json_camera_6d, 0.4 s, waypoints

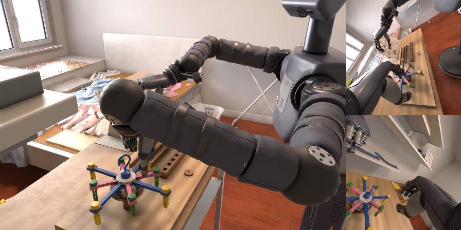R -104 -16 853, -42 89 17, -79 -27 -55, 30, tips 15 24 124, 21 69 125, 4 69 125, -12 70 122, -28 72 109. L -60 106 605, 0 89 45, -3 45 -89, 45, tips 15 -17 124, 23 -77 125, 6 -77 126, -10 -40 66, -22 -39 60. Base. Camera 1486, 0 -91 -41
{"right": {"position": [-0.104, -0.016, 0.853], "rotation": [0.442, 0.370, -0.817, -0.791, -0.269, -0.550], "gripper": 0.030, "thumb": [0.015, 0.024, 0.124], "index": [0.021, 0.069, 0.125], "middle": [0.004, 0.069, 0.125], "ring": [-0.012, 0.070, 0.122], "little": [-0.028, 0.072, 0.109]}, "left": {"position": [-0.060, 0.106, 0.605], "rotation": [1.000, 0.012, -0.029, -0.031, 0.453, -0.891], "gripper": 0.045, "thumb": [0.015, -0.017, 0.124], "index": [0.023, -0.077, 0.125], "middle": [0.006, -0.077, 0.126], "ring": [-0.010, -0.040, 0.066], "little": [-0.022, -0.039, 0.060]}, "base": [0.000, 0.000, 0.000]}

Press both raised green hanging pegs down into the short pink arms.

{"done": true}
